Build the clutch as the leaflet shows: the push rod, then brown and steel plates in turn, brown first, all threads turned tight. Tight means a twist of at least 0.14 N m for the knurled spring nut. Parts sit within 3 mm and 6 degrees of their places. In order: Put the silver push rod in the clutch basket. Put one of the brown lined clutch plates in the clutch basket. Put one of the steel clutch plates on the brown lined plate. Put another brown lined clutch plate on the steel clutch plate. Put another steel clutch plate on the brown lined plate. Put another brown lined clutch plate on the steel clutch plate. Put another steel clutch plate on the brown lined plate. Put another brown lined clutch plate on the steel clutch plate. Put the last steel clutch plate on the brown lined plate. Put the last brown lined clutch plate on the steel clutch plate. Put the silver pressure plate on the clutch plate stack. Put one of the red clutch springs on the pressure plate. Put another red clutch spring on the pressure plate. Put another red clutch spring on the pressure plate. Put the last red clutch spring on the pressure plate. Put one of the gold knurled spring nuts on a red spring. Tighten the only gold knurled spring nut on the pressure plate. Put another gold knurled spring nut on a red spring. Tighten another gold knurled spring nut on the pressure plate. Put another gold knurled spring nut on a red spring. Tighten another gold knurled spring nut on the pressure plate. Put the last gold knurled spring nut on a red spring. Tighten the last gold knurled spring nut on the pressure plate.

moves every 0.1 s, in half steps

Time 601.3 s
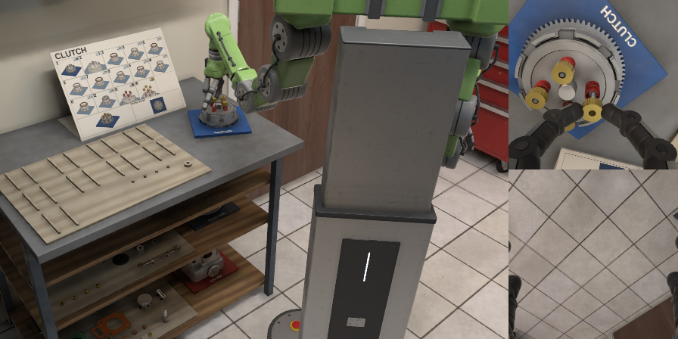C534 R659724626500600500400500507126t518426647i518574647m482574647r482426647e630690561 L477717680500600501446501416126t518603629i518396628m482485648r482515647e508681614

L500518497
L501514496
L501508496
hold
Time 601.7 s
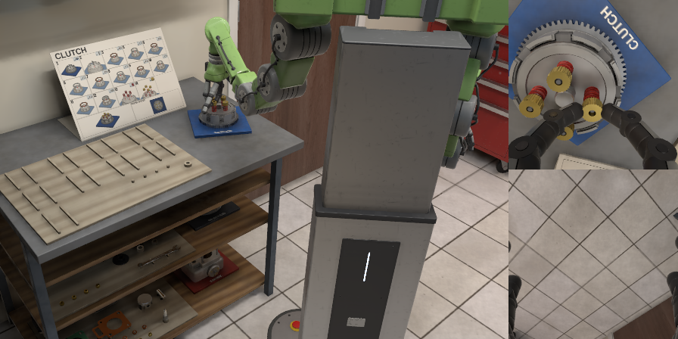C534 R659724626500600500400500507126t518426647i518574647m482574647r482426647e630690561 L477720679500600501446501416126t518603629i518396628m482485648r482515647e508682613

hold
hold
hold
L496500495500530500500
L493500493499564502500
